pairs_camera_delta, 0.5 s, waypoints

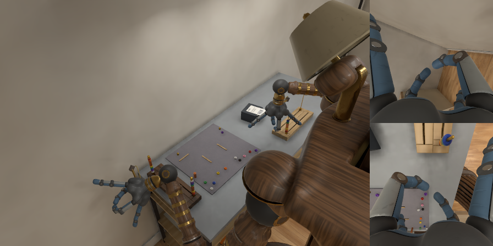R 539 23 1540, 10 77 63, -3 64 -77, 23, tips 0 -21 162, 145 0 159, 0 22 163, -146 0 158. L -313 364 1122, -85 51 8, -13 -37 92, 12, tips 0 16 163, 144 0 159, 0 -16 163, -143 0 160. Base. Camera 2023, -10 -77 -63

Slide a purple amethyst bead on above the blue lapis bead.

R: position x=-103 y=+125 z=+21 rotation rx=-0.1 ry=-1.1 rz=-0.4 grip=-1 thumb thumb_x=+0 thumb_y=+1 thumb_z=+0 index index_x=+2 index_y=+0 index_z=-1 middle middle_x=+0 middle_y=-1 middle_z=+0 ring ring_x=+0 ring_y=+0 ring_z=+0 | L: position x=+0 y=+0 z=+0 thumb thumb_x=+0 thumb_y=+0 thumb_z=+0 index index_x=+2 index_y=+0 index_z=-2 middle middle_x=+0 middle_y=+0 middle_z=-1 ring ring_x=-4 ring_y=+0 ring_z=-4 | base forward=+0 left=+0 turn_left=+0.0
